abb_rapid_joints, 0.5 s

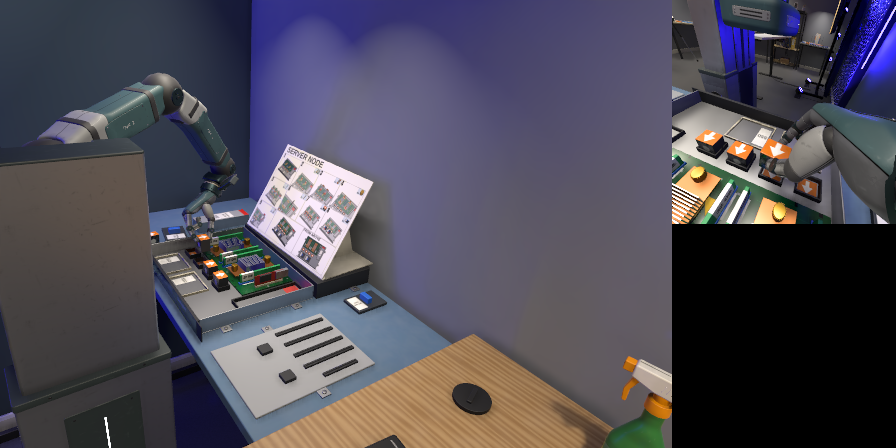R joints 59 66 74 88 -135, 248 -376 941, -52 4 -85, 6 100 1, 12, tips 17 27 124, 16 64 125, 7 45 63. Torso joints 765. Base. Camera -909 108 1548, 69 -60 -40, -62 -78 9
MoveAbsJ [58.7,65.6,74.2,87.9,-134.7], vmax, fine, tool0;
g_MoveTo 12.2;
Set_thumb [17.2,27.3,124.2];
Set_index [16.4,64.0,125.3];
Set_middle [6.8,45.0,62.7];
Set_torso [765.5];
Set_base [0.0,0.0,0.0];

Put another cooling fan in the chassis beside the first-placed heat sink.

MoveAbsJ [58.4,69.0,73.3,84.9,-135.1], vmax, fine, tool0;
g_MoveTo 0.0;
Set_thumb [18.2,51.3,116.2];
Set_index [19.2,42.1,116.8];
